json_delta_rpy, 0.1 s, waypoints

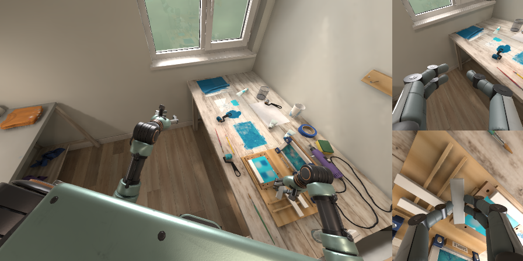R 400 -366 70, 2 1 -100, 33 94 2, 18, tips 0 -16 144, 12 18 146, -12 18 146. L 560 272 295, 87 6 -49, -3 -98 -17, 34, tips 0 26 145, 12 -25 146, -12 -25 146. Base. Head 14 52. Camera 126 18 786, 60 15 -79, 24 -97 0

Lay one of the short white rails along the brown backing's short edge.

{"right": {"position": {"x": 36.9, "y": 15.9, "z": 0.2}, "rotation": {"roll": 2.0, "pitch": 0.0, "yaw": -35.7}, "grip": 0.02, "thumb": {"thumb_x": 0.0, "thumb_y": 25.9, "thumb_z": -13.9}, "index": {"index_x": 0.0, "index_y": -22.5, "index_z": -9.5}, "middle": {"middle_x": 0.0, "middle_y": -22.5, "middle_z": -9.5}}, "left": {"position": {"x": -0.6, "y": 0.6, "z": -0.1}, "rotation": {"roll": -0.2, "pitch": -0.1, "yaw": 0.4}, "thumb": {"thumb_x": 0.0, "thumb_y": 0.4, "thumb_z": -0.1}, "index": {"index_x": 0.0, "index_y": -0.6, "index_z": 0.0}, "middle": {"middle_x": 0.0, "middle_y": -0.3, "middle_z": 0.5}}, "base": {"forward": 0.1, "left": -0.3, "turn_left": 0.1}, "head": {"pan": -0.4, "tilt": 0.2}}
